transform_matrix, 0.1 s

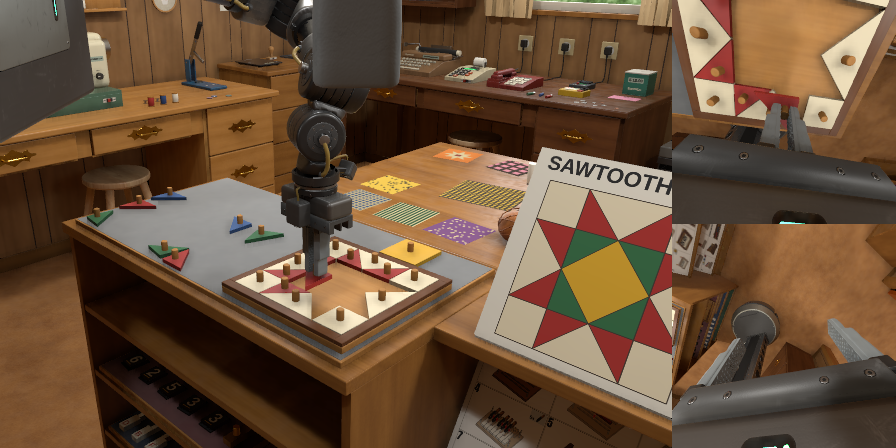R 426 -435 1302, 0 0 -100, 0 -100 0, 110. L 410 240 891, 0 0 -100, 66 -75 -1, 11. Base. Camera 416 -657 1318, 3 93 -37, 100 -3 0
right matrix: 1.000 0.000 0.000 0.426 0.000 -1.000 -0.001 -0.435 0.000 0.001 -1.000 1.302; gripper: 0.110
left matrix: 0.752 0.659 -0.005 0.410 0.659 -0.752 0.004 0.240 -0.001 -0.006 -1.000 0.891; gripper: 0.011
base: 0.000 0.000 0.000

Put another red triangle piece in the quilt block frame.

right matrix: 1.000 0.000 0.000 0.425 0.000 -1.000 0.001 -0.434 0.000 -0.001 -1.000 1.302
left matrix: 0.752 0.659 0.000 0.421 0.659 -0.752 0.002 0.223 0.001 -0.001 -1.000 0.881; gripper: 0.000
